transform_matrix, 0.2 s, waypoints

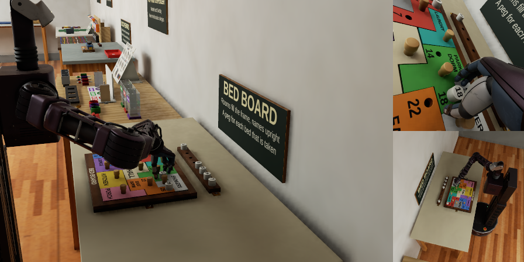R 435 -72 44, -2 1 -100, 76 65 -1, 45, tips 12 13 105, 19 69 106, 2 71 106, -8 33 56, -18 33 50. Base. Camera 140 -1391 641, 29 90 -32, 95 -30 0
matrix: -0.646 0.763 -0.020 0.435 0.763 0.646 0.011 -0.072 0.021 -0.008 -1.000 0.044; gripper: 0.045; thumb: 0.012 0.013 0.105; index: 0.019 0.069 0.106; middle: 0.002 0.071 0.106; ring: -0.008 0.033 0.056; little: -0.018 0.033 0.050
base: 0.000 0.000 0.000

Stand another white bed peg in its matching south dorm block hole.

thumb: 0.012 0.010 0.105; index: 0.019 0.068 0.106; middle: 0.004 0.068 0.106; ring: -0.008 0.034 0.056; little: -0.018 0.033 0.049
